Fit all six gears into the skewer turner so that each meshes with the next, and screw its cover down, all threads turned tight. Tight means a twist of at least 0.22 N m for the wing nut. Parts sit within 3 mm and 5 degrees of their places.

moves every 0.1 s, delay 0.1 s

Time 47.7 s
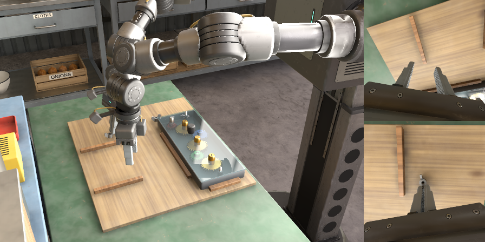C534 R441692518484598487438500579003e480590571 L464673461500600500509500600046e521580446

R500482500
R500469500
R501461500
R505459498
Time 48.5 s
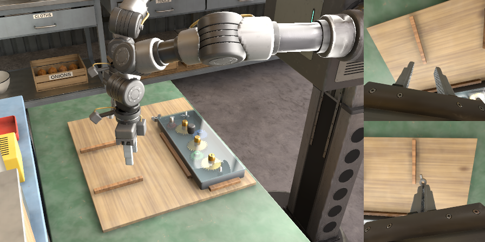C534 R448670514483598487439500579003e480574574 L464673461500600500509500600046e521580447

R546503474e502499482
R546504474e503500478
R547504474e504502475
R546503474e506502471
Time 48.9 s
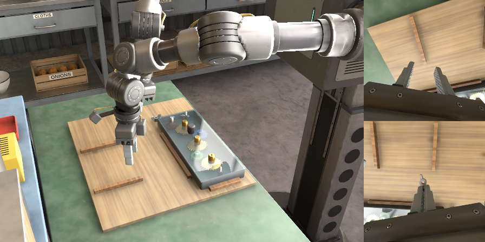C534 R465671505483598487438500579003e481574567 L464673461500600500509500600046e521580447

R545502473
R546503474500499500500
R546503474
R545502474
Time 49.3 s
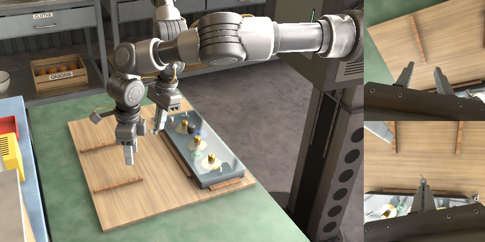C534 R487672492483598487438500578003e485576551 L464673461500600500509500600046e521580447

R546503475
R546503475
R546503474
R545502474
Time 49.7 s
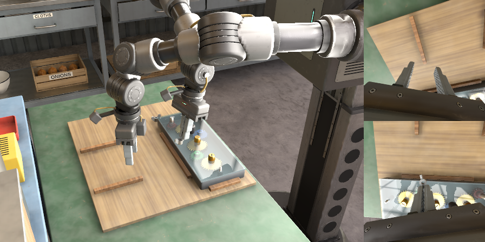C534 R503673483484598487438500578003e489578539 L464673461500600500509500600046e521580447

R545503474e526502461
R541503477e526503464
R532502482
R520500488
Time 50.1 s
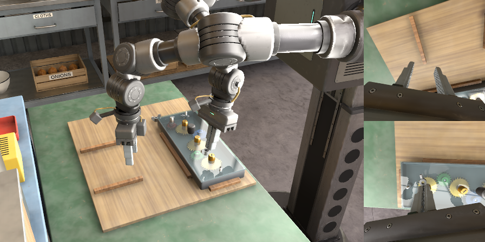C534 R522675472483598487438500578003e500579523 L464673461500600500509500600046e521580447

R509501496
hold
hold
hold
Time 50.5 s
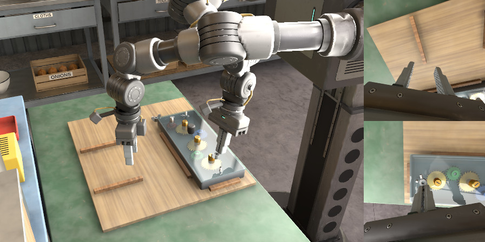C534 R527675469484598487438500578003e503580519 L464673461500600500509500600046e521580447

R505503494
R509507489
R509509490
R505509494
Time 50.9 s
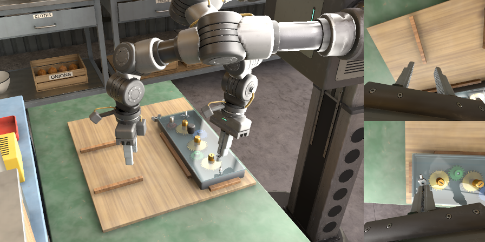C534 R530677466484598487438500578003e506582516 L464673461500600500509500600046e521580447

R502509498
R500508500
R500507500
R501506500
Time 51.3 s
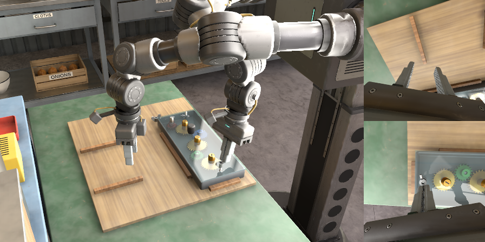C534 R530680465484598487438500578003e507585515 L464673461500600500509500600046e521580447

R500504500
R500502500
hold
hold
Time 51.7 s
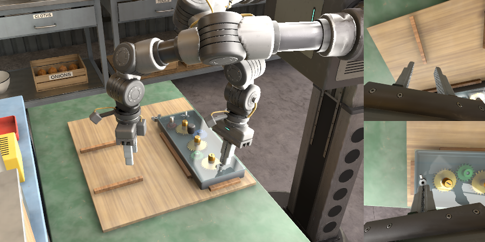C534 R530682465484598487438500578003e507586515 L464673461500600500509500600046e521580447

R500499500500500500540
R500499500500500500540
R500500500500500500540 L500500500
R500500500500500500533
hold
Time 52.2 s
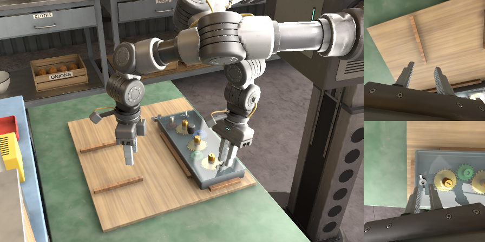C534 R530682465484598487438500578027e507586515 L464673461500600500509500600046e521580447

hold
R500498500
R500488500
R499477502500500500470
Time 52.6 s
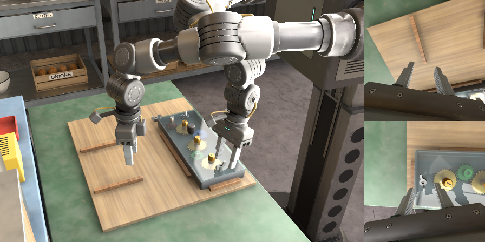C534 R530682465484598487438500578046e507586515 L464673461500600500509500600046e521580447

R492473513501500499500
R483477526
R476489536502501498500
R472499542502501497500
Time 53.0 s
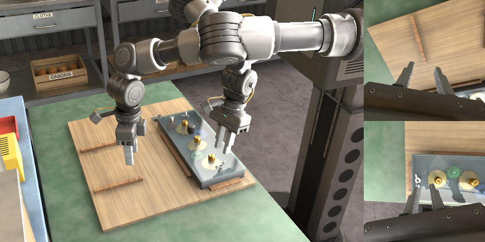C534 R527672470484598488438500578017e502578520 L464673460500600500509500600046e521580447

R470503545502501497500
R470503546502501497500e473497546
R471503545503501497500e476497547
R470504545503501497500e479498548
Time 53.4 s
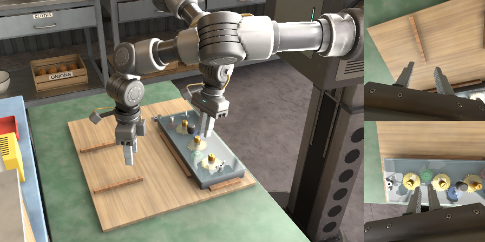C534 R515672489488599490439500579016e490577538 L464674461500600500509500600046e521580447

R469503545502501497500
R469503545502501497500
R471504545503501497500
R471504545503501497500
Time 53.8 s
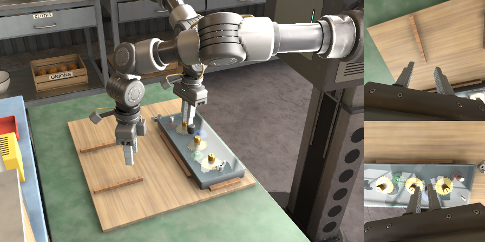C534 R502673508492600494440501580016e482577560 L464673461500600500509500600046e521580446

R470503545502501498500
R470503545502501498500e497497547
R470503545502501497500e500495543
R471503543502501497500e502498540
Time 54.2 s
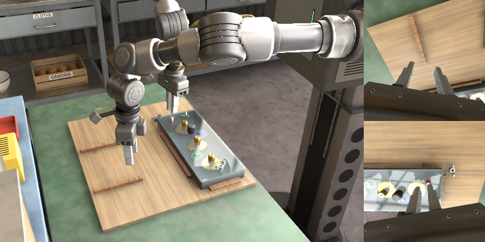C534 R489675527496600497441500581016e479577581 L464673461500600500509500600046e521580446

R476502536502501498500
R482501527502501499500
R490500514
hold
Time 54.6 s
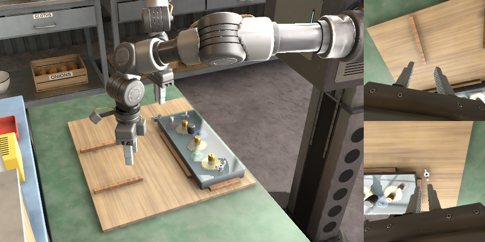C534 R479676543500600500443500582016e480576596 L464673461500600500509500600046e521580446

R501500499500500500500
R501500499
hold
hold
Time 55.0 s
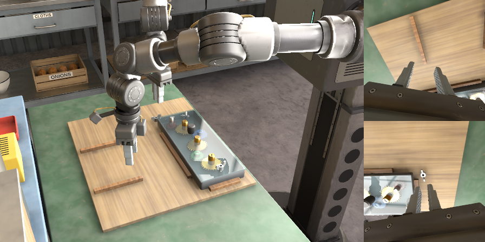C534 R479676543500600500443500582016e480576596 L464673461500600500509500600046e521580446

R501511500 L512500500500496500500
R502523500500501500500 L525501500500491500500
R502529500 L537500499500487500500
R502529499 L545500500500485500500
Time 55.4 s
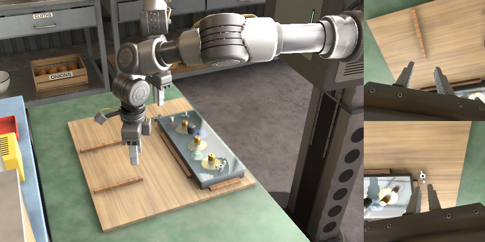C534 R479682544500600500443500582016e480582595 L471674461500600499501501600046e523578436

R501526500 L551500500501483500500
R500518500 L551500501501483500500e514497463
R500510500 L552501501500483499500e513499469
L552501501500483499500
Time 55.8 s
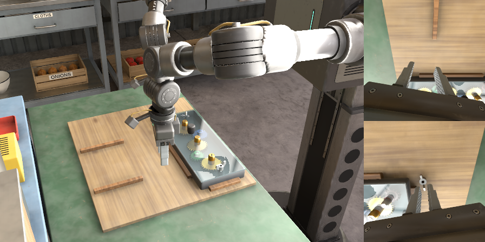C534 R479692543500600500443500582016e480588594 L491673461499600500476500597046e529577419

L552502500500482499500
L551500500500482499500
R500499500 L551501500500483499500
L550501500500484499500
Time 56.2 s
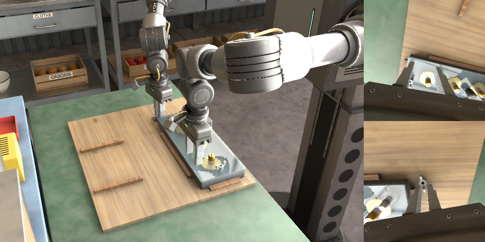C534 R479692543500600500443500582016e480588594 L513674461499600500452500588046e534579409

L541501501500486499500e505502491
L529501501500490499500e502499496
L516501500500494499500e501500499
hold
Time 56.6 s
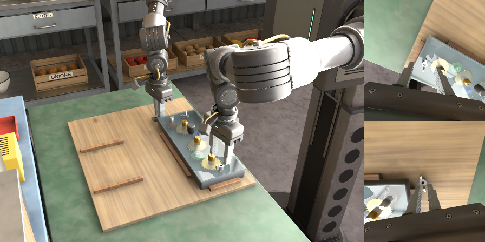C534 R479692543500600500443500582016e480588594 L528674461499600500438500579046e535580407

L501500500500500500500
hold
hold
R500500500500500500485
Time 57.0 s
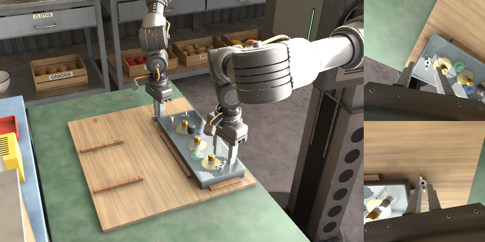C534 R479692543500600500443500582016e480588594 L529674461500600500437500578046e535580407

R500500500
hold
hold
R500498500
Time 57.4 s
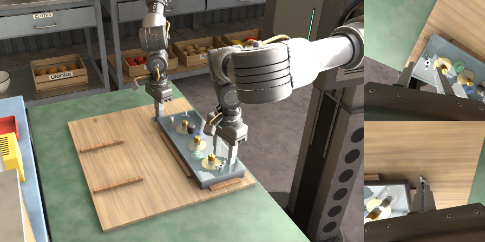C534 R479692543500600500443500582003e480588594 L529674461500600500437500578046e535580407

R500488500
R500475500
R500464500
R503460500e501469506
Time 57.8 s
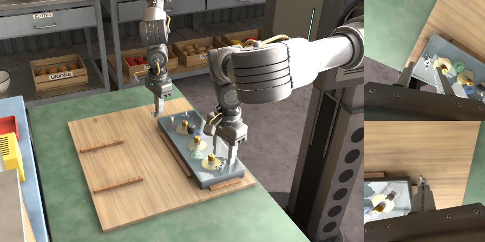C534 R479685543500600500443500582003e480585595 L529674461500600500437500578046e535580407

R516466501500503500500
R532477502501507500500
R544491502501510499500
R547502502500511499500
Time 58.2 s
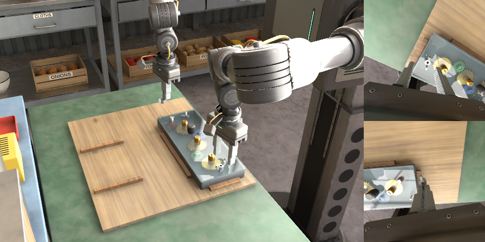C534 R490673544499600500451500587003e480575596 L529674461500600500437500578046e535580407

R542506502500509499500
R532504502500507500500
R517502501
hold
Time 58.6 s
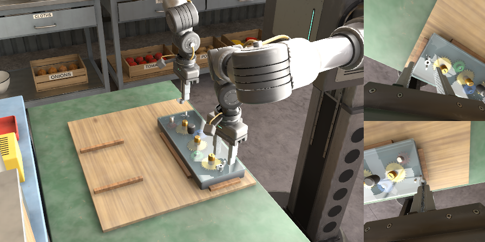C534 R504675545499600500460500592003e480577593 L529674461500600500437500578046e535580407

hold
hold
R504504493
R507507487500500499500e499504480
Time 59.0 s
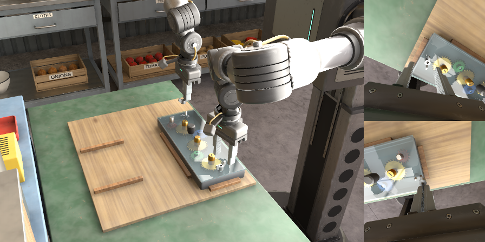C534 R504675545500600500460500592003e480578593 L529674461500600500437500578046e535580407

R507509487
R504509492
R502509497
R501508500
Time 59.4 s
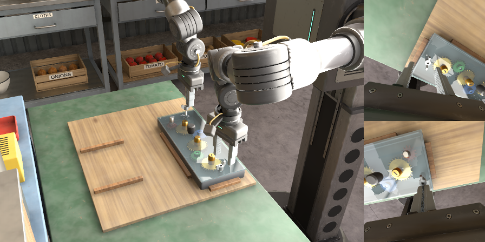C534 R507679540501600500460500592003e479581586 L529674461500600500437500578046e535580407

R500507500
R500507500
hold
hold
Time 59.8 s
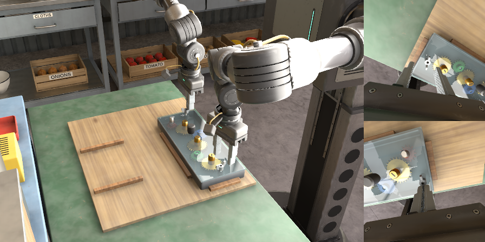C534 R507682540500600500460500592003e479583586 L529674461500600500437500578046e535580407

hold
R500500500500500500540
R500500500500500500540
R500500500501500500540
R500500500500500500538
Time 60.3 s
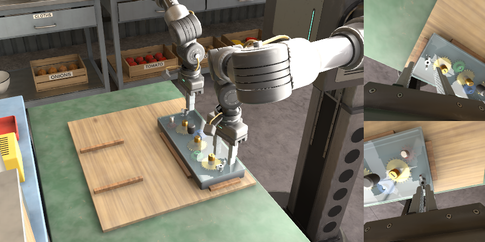C534 R507682540501600500460500592014e479584586 L529674461500600500437500578046e535580407

hold
R500499500500500500500
R500500500 L500501500
R496503501 L500510499
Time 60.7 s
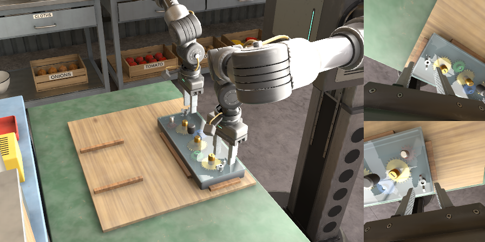C534 R506682540501600500460500592045e479584586 L529674461500600500437500578046e535580407

R492506502 L500520499
R490506502 L499524500
R490506501 L500523501
R488504497 L506514505
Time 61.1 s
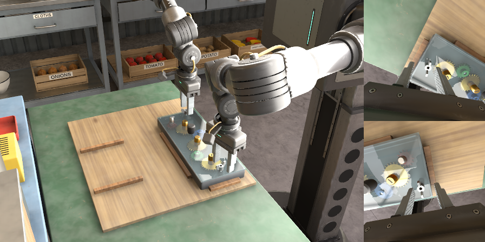C534 R503684541501600500460500592045e479585587 L529682461500600500437500578046e535586407

R485501495 L512505508
R485499498 L514500506
R487500504 L514500501
R489500511 L514500492
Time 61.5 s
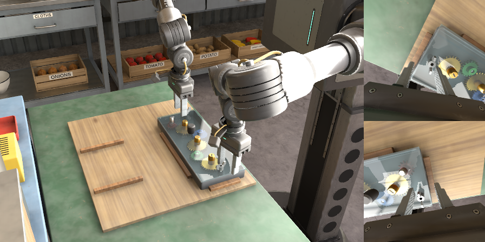C534 R497685540501600500460500592045e479585589 L533685463500600500437500578046e535590409

R491500517 L514500485
R496500518 L509500483
R504500516500500501500 L502500484
R517500515 L488500482
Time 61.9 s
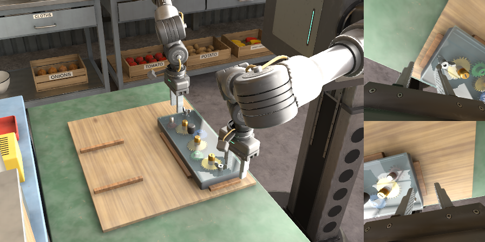C534 R495685546500600500460500592045e480585596 L538685458499600500437500578046e538590404

R527500514e501500504 L478500480e509491487
R525500508 L477500486e505493492
R518500498 L482499496e499497501
R513500488 L485500508e492500510
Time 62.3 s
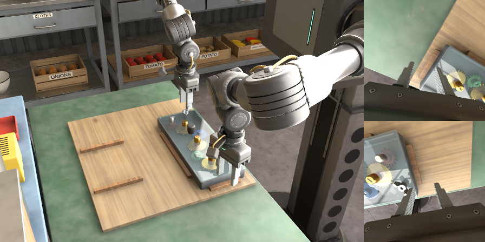C534 R504685550500600500460500592045e480585598 L530685452500600500437500578046e541588399

R510500482 L486500515
R504500482 L491500516
R497500484 L499500516
R484500485 L512500518
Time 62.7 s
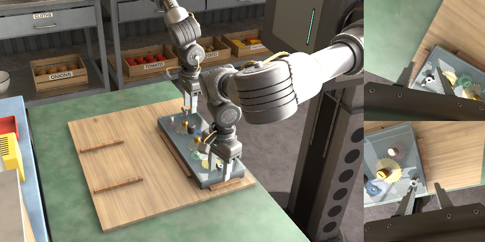C534 R506685544500600500460500592045e479586590 L526685457500600500437500578046e538588404

R474500486 L522500521
R474499493 L523500515
R482500502 L518500504
R488500512 L516500492
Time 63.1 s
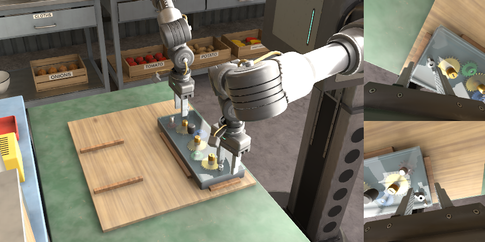C534 R498685540500600500460500592045e479585588 L533685463499600500437500578046e535590409

R491500518 L515500485
R496499518 L509500483
R503500516 L502500484
R516500515 L488500481
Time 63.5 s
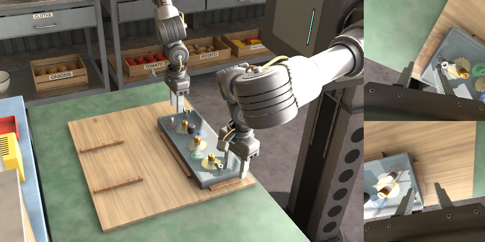C534 R495685546500600500460500592045e480585595 L538685458499600500437500578046e538591404

R527500514e501501504 L478500479e510492486
R526500508 L477500485
R518500498 L482499496
R512500488 L485500509
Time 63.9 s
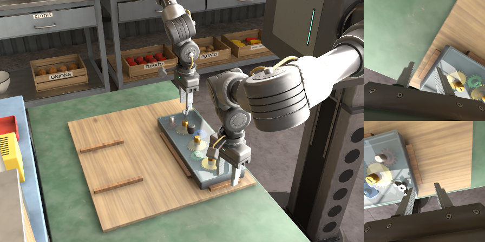C534 R504685550500600500460500592045e480585598 L530685451500600500437500578046e542589399

R510500482 L486500516
R505500482 L491500517
R497500484 L499500516
R483500485 L512500518
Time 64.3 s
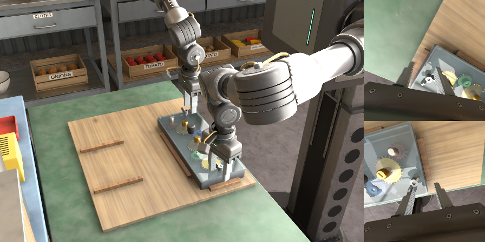C534 R507685544500600500460500592045e479586590 L526685457500600500437500578046e538589404

R474500487 L522500520
R475500493 L522500514
R482500501 L518500504
R487500511 L516500492
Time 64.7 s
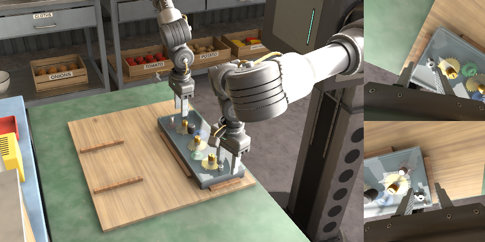C534 R498685540500600500460500592045e479586588 L533685463499600500437500578046e535591409

R491500518e502496519 L515500485
R496500518 L509500483
R503500516 L502500483
R516500515 L489500481e510493486
